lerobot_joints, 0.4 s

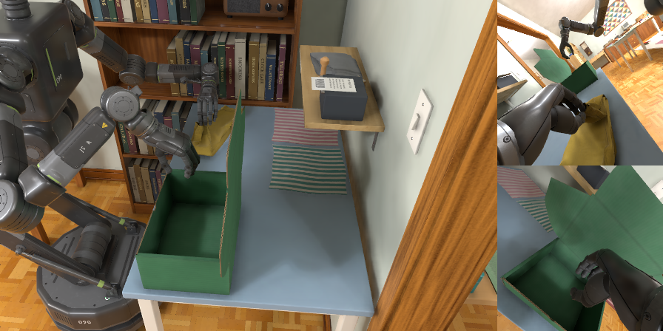R joints 34 58 -16 123 55 -90 30, 440 -309 1002, 0 0 -100, 99 11 0, 30, tips 15 24 124, 21 69 125, 4 70 125, -12 70 122, -28 72 109. L joints 28 29 -14 68 104 -90 -90, 448 191 820, 0 -57 -82, 1 82 -57, 0, tips 16 -45 121, 20 -59 125, 4 -58 124, -12 -55 122, -28 -57 109. Torso joints 309. Base. Camera 605 -1078 1623, 1 78 -62, 100 0 1
{"right_j1.pos": 33.9, "right_j2.pos": 57.7, "right_j3.pos": -15.9, "right_j4.pos": 122.6, "right_j5.pos": 55.1, "right_j6.pos": -89.6, "right_j7.pos": 30.3, "right_grip.pos": 31, "right_thumb_x.pos": 15.0, "right_thumb_y.pos": 24.5, "right_thumb_z.pos": 124.0, "right_index_x.pos": 21.2, "right_index_y.pos": 68.9, "right_index_z.pos": 125.4, "right_middle_x.pos": 4.2, "right_middle_y.pos": 69.6, "right_middle_z.pos": 125.4, "right_ring_x.pos": -12.4, "right_ring_y.pos": 69.5, "right_ring_z.pos": 121.6, "right_little_x.pos": -27.8, "right_little_y.pos": 71.6, "right_little_z.pos": 109.1, "left_j1.pos": 27.7, "left_j2.pos": 29.5, "left_j3.pos": -14.2, "left_j4.pos": 67.8, "left_j5.pos": 104.0, "left_j6.pos": -89.8, "left_j7.pos": -90.1, "left_grip.pos": 0, "left_thumb_x.pos": 15.5, "left_thumb_y.pos": -45.4, "left_thumb_z.pos": 120.8, "left_index_x.pos": 20.4, "left_index_y.pos": -59.2, "left_index_z.pos": 124.9, "left_middle_x.pos": 3.9, "left_middle_y.pos": -57.6, "left_middle_z.pos": 123.8, "left_ring_x.pos": -12.5, "left_ring_y.pos": -54.9, "left_ring_z.pos": 121.5, "left_little_x.pos": -27.7, "left_little_y.pos": -56.9, "left_little_z.pos": 109.4, "t1.pos": 309.4, "forward.pos": 0.0, "left.pos": 0.0, "turn_left.pos": 0.0}

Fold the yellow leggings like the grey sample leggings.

{"right_j1.pos": 33.9, "right_j2.pos": 57.7, "right_j3.pos": -15.9, "right_j4.pos": 122.6, "right_j5.pos": 55.1, "right_j6.pos": -89.6, "right_j7.pos": 30.3, "right_grip.pos": 31, "right_thumb_x.pos": 15.1, "right_thumb_y.pos": 24.3, "right_thumb_z.pos": 124.1, "right_index_x.pos": 21.1, "right_index_y.pos": 68.9, "right_index_z.pos": 125.3, "right_middle_x.pos": 4.2, "right_middle_y.pos": 69.7, "right_middle_z.pos": 125.4, "right_ring_x.pos": -12.4, "right_ring_y.pos": 69.6, "right_ring_z.pos": 121.5, "right_little_x.pos": -27.0, "right_little_y.pos": 71.9, "right_little_z.pos": 109.1, "left_j1.pos": 28.5, "left_j2.pos": 28.5, "left_j3.pos": -13.7, "left_j4.pos": 61.6, "left_j5.pos": 105.1, "left_j6.pos": -91.7, "left_j7.pos": -95.3, "left_grip.pos": 0, "left_thumb_x.pos": 16.8, "left_thumb_y.pos": -52.0, "left_thumb_z.pos": 118.2, "left_index_x.pos": 20.1, "left_index_y.pos": -51.0, "left_index_z.pos": 121.9, "left_middle_x.pos": 3.9, "left_middle_y.pos": -56.2, "left_middle_z.pos": 123.1, "left_ring_x.pos": -12.5, "left_ring_y.pos": -55.7, "left_ring_z.pos": 121.5, "left_little_x.pos": -27.7, "left_little_y.pos": -56.9, "left_little_z.pos": 109.4, "t1.pos": 309.4, "forward.pos": 0.0, "left.pos": 0.0, "turn_left.pos": 0.0}
